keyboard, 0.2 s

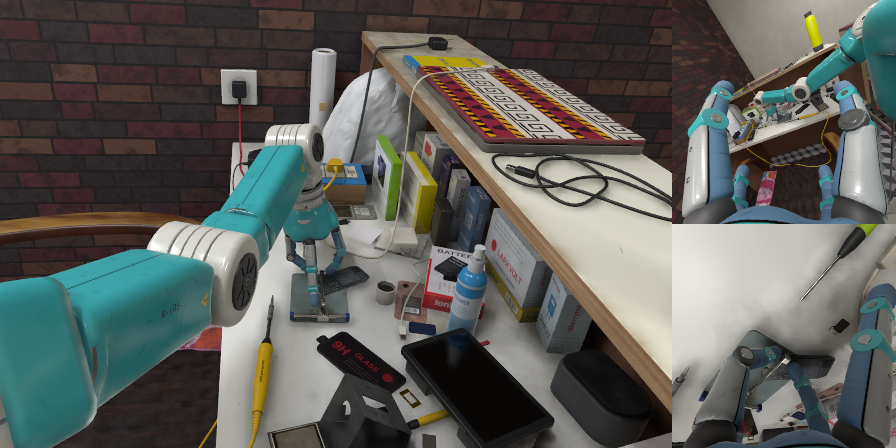R 9 507 713, 22 98 -1, 97 -22 -4, 14, tips 0 -13 123, 96 0 109, 0 14 123, -96 0 109. L -565 202 393, 97 7 22, 23 -31 -92, 126, tips 0 73 123, 73 0 123, 0 -73 123, -73 0 123. Camera 528, 3 51 86, 100 -7 0

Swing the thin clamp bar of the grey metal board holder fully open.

R> x1 thumb 0 2 0 middle 0 -2 0
